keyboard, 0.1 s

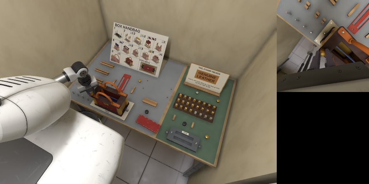R -323 862 557, 0 100 0, 89 0 46, 18. Base. Camera 1007, -4 84 54, 100 4 0

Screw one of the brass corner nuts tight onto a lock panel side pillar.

> e11 x18
